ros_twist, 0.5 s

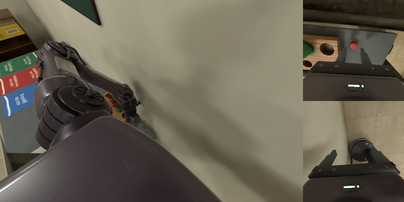R 155 -466 251, 0 0 -100, -100 0 0, 110. L 261 410 59, 0 0 -100, 1 -100 0, 41. Base. Head 48 54. Camera 101 54 804, 40 44 -81, 74 -67 0

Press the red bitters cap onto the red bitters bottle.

right_twist: {linear: {x: 0.000, y: 0.000, z: 0.000}, angular: {x: 0.00, y: 0.00, z: 0.00}}
right_gripper: {position: 0.110}
left_twist: {linear: {x: 0.000, y: -0.001, z: -0.074}, angular: {x: 0.00, y: 0.00, z: 0.00}}
left_gripper: {position: 0.038}
cmd_vel: {linear: {x: 0.000, y: 0.000}, angular: {z: 0.000}}
head: {pan: 0.00, tilt: 0.00}
